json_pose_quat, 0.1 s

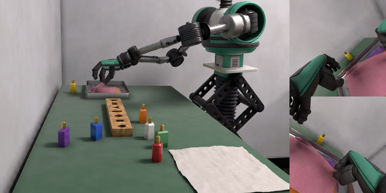R 657 -206 42, 38 -2 -93, 92 -12 38, 0, tips 15 33 124, 21 48 125, 3 47 125, -13 47 122, -28 49 109. L 682 -12 97, 39 -4 -92, -90 22 -39, 31, tips 15 -24 125, 21 -69 126, 4 -70 126, -13 -69 122, -27 -72 109. Base. Camera 756 1431 370, -21 -95 -24, -98 20 5
{"right": {"position": [0.657, -0.206, 0.042], "rotation": [0.135, 0.736, 0.649, 0.138], "gripper": 0.000, "thumb": [0.015, 0.033, 0.124], "index": [0.021, 0.048, 0.125], "middle": [0.003, 0.047, 0.125], "ring": [-0.013, 0.047, 0.122], "little": [-0.028, 0.049, 0.109]}, "left": {"position": [0.682, -0.012, 0.097], "rotation": [0.143, -0.609, 0.768, -0.138], "gripper": 0.031, "thumb": [0.015, -0.024, 0.125], "index": [0.021, -0.069, 0.126], "middle": [0.004, -0.070, 0.126], "ring": [-0.013, -0.069, 0.122], "little": [-0.027, -0.072, 0.109]}, "base": [0.000, 0.000, 0.000]}

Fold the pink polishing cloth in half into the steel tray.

{"right": {"position": [0.646, -0.209, 0.042], "rotation": [0.134, 0.736, 0.649, 0.138], "thumb": [0.020, 0.070, 0.106], "index": [0.018, 0.026, 0.114], "middle": [0.005, 0.037, 0.119]}, "left": {"position": [0.670, -0.015, 0.096], "rotation": [0.142, -0.609, 0.768, -0.138], "thumb": [0.014, -0.024, 0.125], "index": [0.021, -0.070, 0.126], "ring": [-0.013, -0.070, 0.122]}, "base": [0.010, 0.002, 0.000]}
